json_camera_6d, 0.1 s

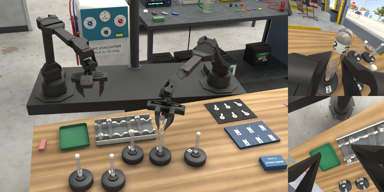R -230 -5 1281, 0 83 56, 100 -4 5, 66. L 67 120 1100, -21 81 -54, -97 -14 18, 22. Camera 1713, 1 -84 -55
{"right": {"position": [-0.230, -0.005, 1.281], "rotation": [-0.066, -0.556, 0.828, 0.998, -0.037, 0.054], "gripper": 0.066}, "left": {"position": [0.067, 0.120, 1.100], "rotation": [-0.068, -0.565, -0.822, -0.975, -0.139, 0.176], "gripper": 0.022}}

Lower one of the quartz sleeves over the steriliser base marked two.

{"right": {"position": [-0.231, -0.005, 1.281], "rotation": [-0.065, -0.557, 0.828, 0.998, -0.037, 0.054], "gripper": 0.066}, "left": {"position": [0.067, 0.137, 1.110], "rotation": [-0.068, -0.565, -0.822, -0.975, -0.139, 0.176], "gripper": 0.017}}
